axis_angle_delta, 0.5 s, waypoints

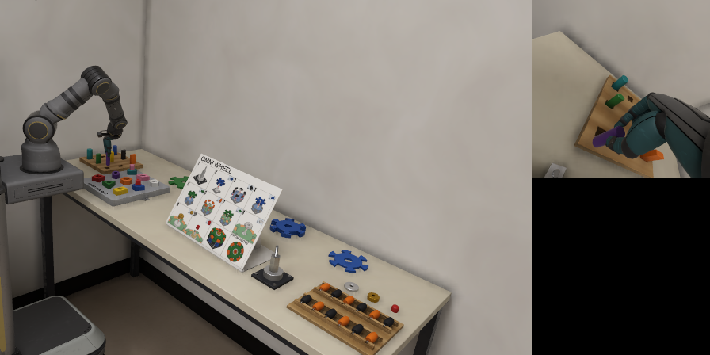R 440 172 901, 0 0 -100, 27 96 0, 5, tips 13 26 104, 13 51 105, 6 37 56. Base. Camera -680 -1651 1597, 74 58 -33, 65 -75 13

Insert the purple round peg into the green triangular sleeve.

position: -7.6 -13.8 2.6; rotation: -0.51 0.50 0.70 0.7; gripper: 0.0; thumb: 0.1 1.3 -0.4; index: 0.2 -1.3 -0.5; middle: 0.0 0.1 -0.3
base: 0.0 0.0 0.0
